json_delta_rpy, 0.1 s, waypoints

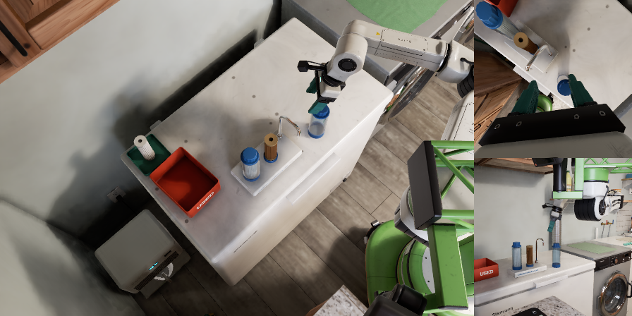R 557 -387 1118, 31 2 -95, 6 -100 0, 59. Base. Camera 681 264 2204, 8 -39 -92, -100 -5 -7

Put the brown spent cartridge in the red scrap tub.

{"arm": {"position": {"x": 57.9, "y": 48.8, "z": 14.1}, "rotation": {"roll": 0.5, "pitch": -11.1, "yaw": -14.0}}, "base": {"forward": 0.0, "left": -0.1, "turn_left": 0.0}}
